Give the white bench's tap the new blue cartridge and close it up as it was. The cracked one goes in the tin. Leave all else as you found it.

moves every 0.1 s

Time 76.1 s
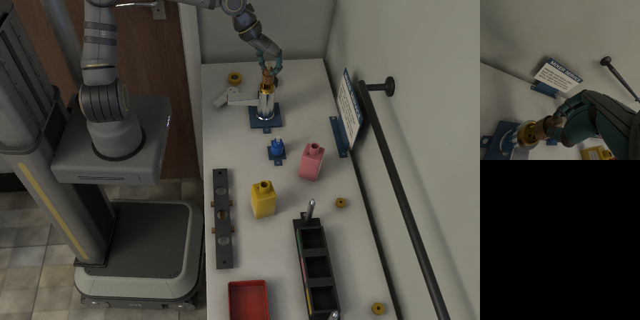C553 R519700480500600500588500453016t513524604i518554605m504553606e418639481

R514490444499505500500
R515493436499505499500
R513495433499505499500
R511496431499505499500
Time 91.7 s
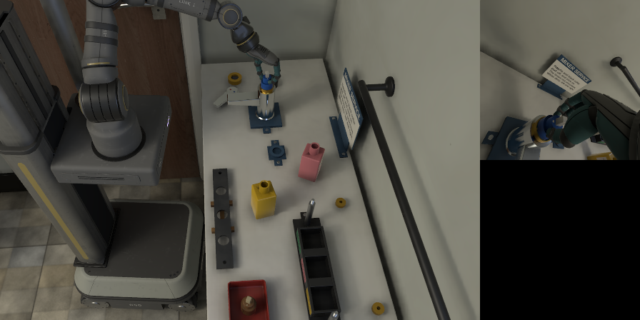C553 R519711484503600497591496459017t513523604i518554605m503552605e417644487

R500514499
R500519499
R500519499
R500515499
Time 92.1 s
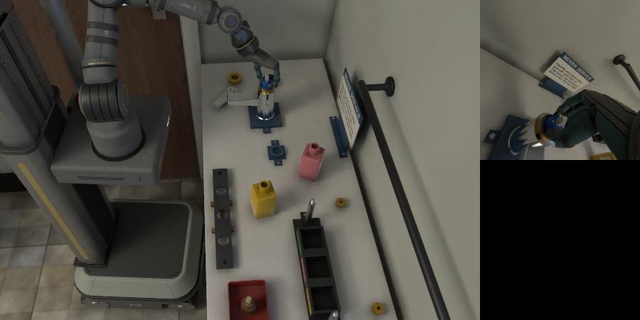C553 R518715484503600497591496459017t513523604i518554605m503552605e418645488

hold
R500505500
R500502500
R500501500
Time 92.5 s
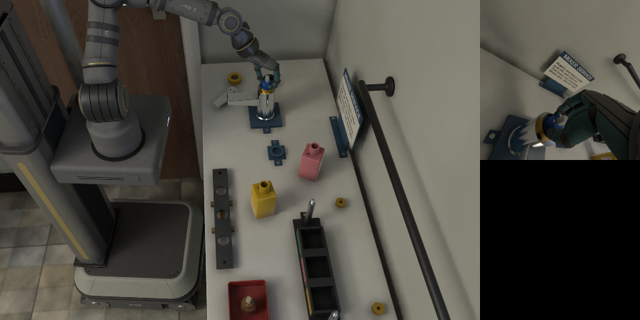C553 R519715483503600497591496459017t513524604i518554605m503552605e418645488

hold
hold
R500501500t501515496i500490498m501495499
Rt500505499i500497499m500498499
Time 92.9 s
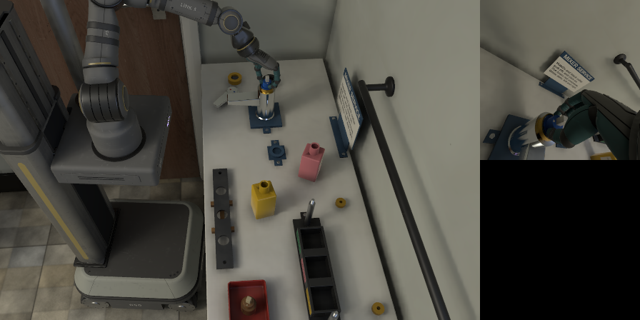C553 R519715483503600497591496459017t513524604i518554605m503552605e418645488

R500500500t500499500i500501500m500500499
R500498500500499500500t500499500m500501500
R500488500t500498500i500501500m500502500
R500476499t500498500i500502500m500502500
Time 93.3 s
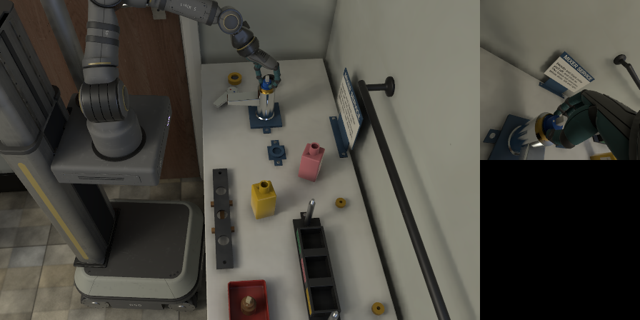C553 R519714484503600497592496460021t512522604i518557605m502554605e417645487

R500467500500498500500t500494500i500506500m500507500
R498466502500495500500t500489500i500512500m500513500
R494477510500489500500t500485500i500516500m501517500
R489491518500483501500t500484500i500517500m501517500
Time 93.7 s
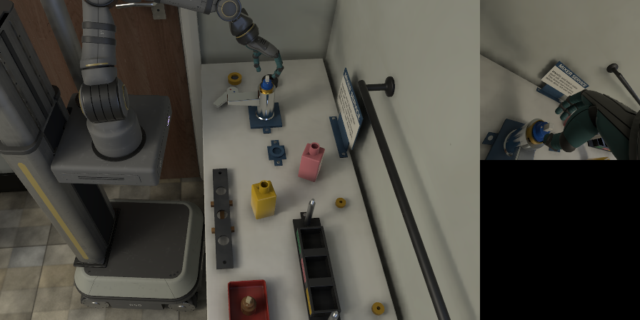C553 R518704485503600497594496465042t512512604i518568605m502566605e415641483

R486505524500479501500i500510500
R485513527500477501500i500505500
R484517527500476501500
R484519526500475501500m500501500
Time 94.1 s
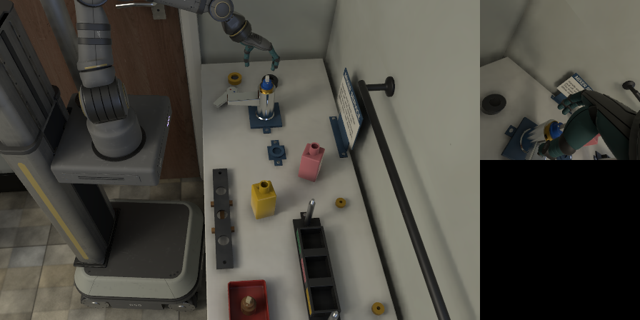C553 R513707494503600497599497490064t512501604i518578605m503577605e413636478

R485520526501475501500
R485522525501475501500
R486522525501476501500
R486522525501476501500
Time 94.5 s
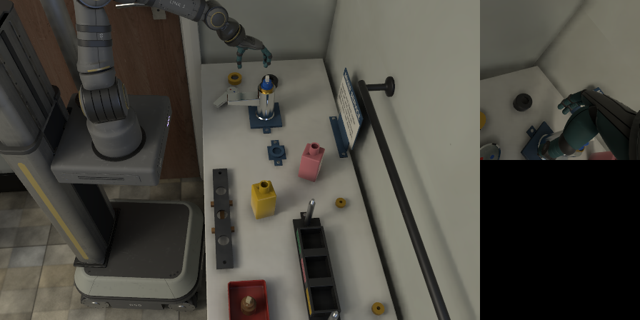C553 R508714503502600498598498519065t512501604i518578605m503578605e416632471

R486522525501476501500
R485522525501475501500
R485522524500475501500
R485522524500475501500
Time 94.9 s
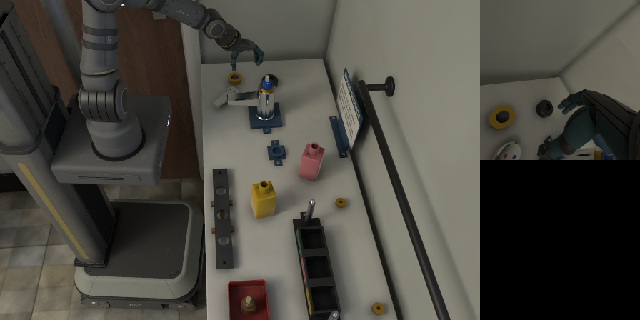C553 R503721510501600499591499542065t512501604i518578605m503578605e424631466

R486522524501475501500
R486523524501476501500
R486522524501477501500
R487520523501478501500
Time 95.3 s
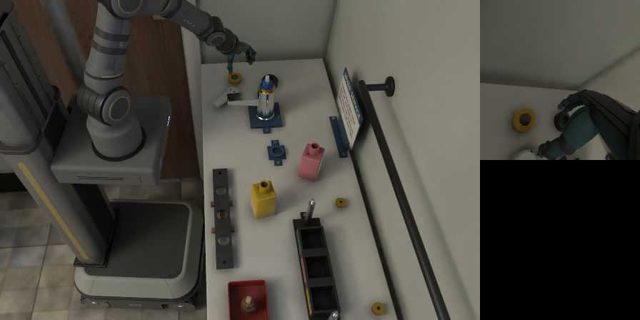C553 R498730519501600499573500569065t512501604i518578605m503578605e435632462

R489515519501482501500
R492511513501486501500
R495506508
R498503504501496500500
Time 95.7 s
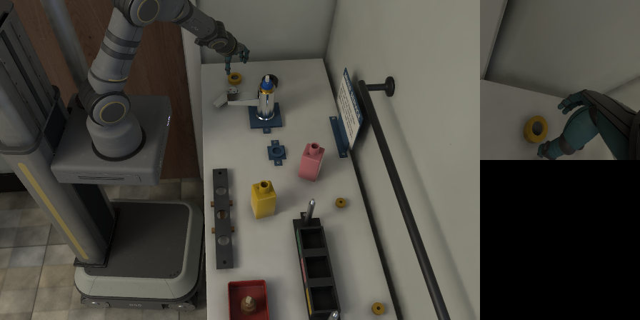C553 R495735525500600499559500580065t512501604i518578605m503578605e443634460

R499501501
hold
hold
hold
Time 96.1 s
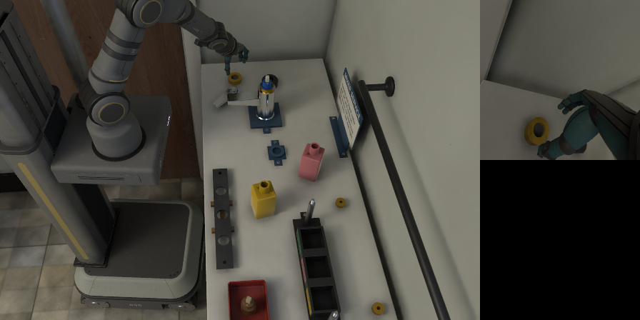C553 R495735525501600500559500581065t512501604i518578605m503578605e444635459

R499510500t500503500
R499520500t501508501i500496501m500498500
R499528500t500504500i500498500
R499529500t500505500i500497500
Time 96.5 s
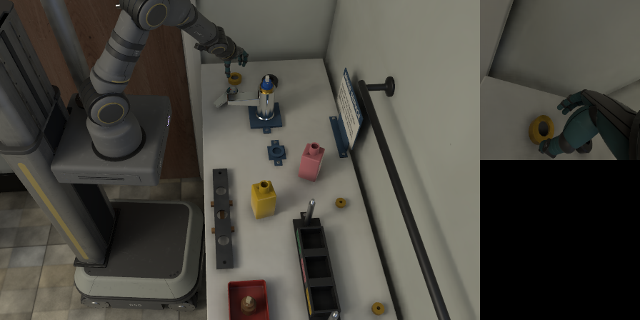C553 R494741525500600500559500581058t513506605i518576606m503577605e447637460

R499525500t500511500i500493500m500496500
R500520500t500499500i500501500m500499500
R500513499t500496500i500501500m500499500
R500507499t500493500
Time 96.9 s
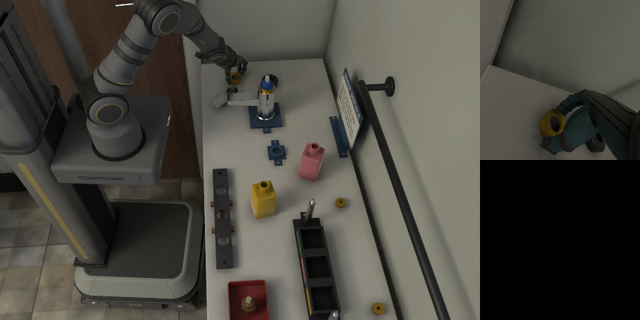C553 R494748525500600500559500581052t513509605i518573606m503574605e453641460

hold
Rt500499500
Ri500499500
hold
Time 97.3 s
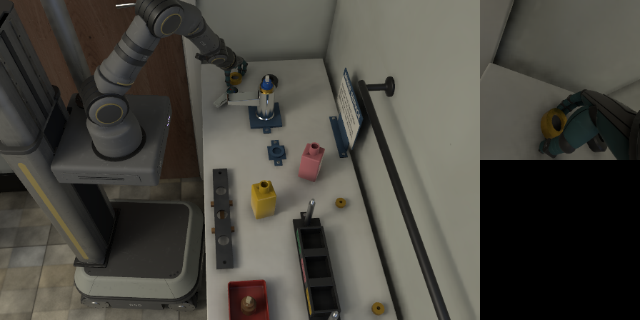C553 R494749525501600500559500581057t513505605i518575606m503575605e454642460

hold
Rt500504500i500497500m500495500
Ri500496500
Rt500504500m500495500
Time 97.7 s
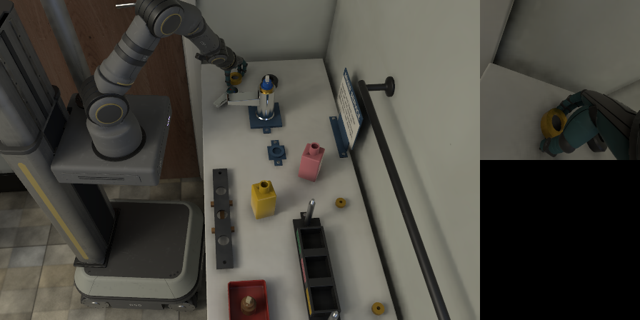C553 R494749525501600500559500581052t513507605i518572606m503571605e454642460

Rt500504500i500496500m500495500
Rt500504500i500496500m500495500
Rt500504500i500496500m500495500
Rt500499500i500495500m500500499
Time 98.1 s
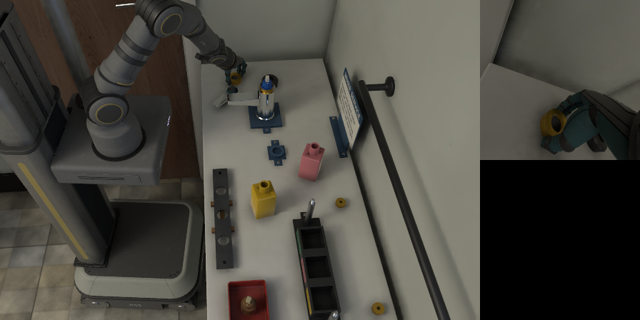C553 R494749525501600500559500581044t513510605i518568606m503567605e454642460

Rt500503500i500498500m500499500
Rt500511499i500494499m500496499
Rt501520497i499490498m500494499
R500494499500499500500t501522496i499488498m500493499
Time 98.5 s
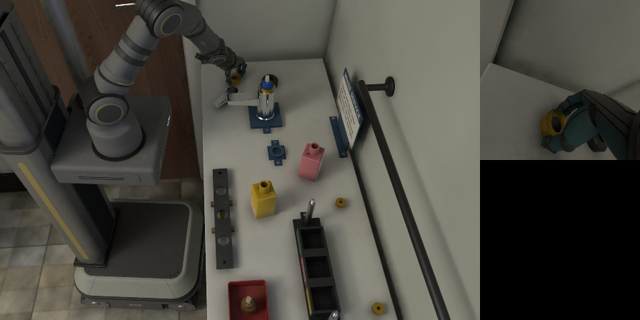C553 R494749525500600500559500581042t513511605i518566605m503566605e454642460

R500484499500498500500t502522495i499487497m500491498
R502473496500494500500i500486497
R506467490500488500500t502521496
R510463483500482501500t501521496m501491498
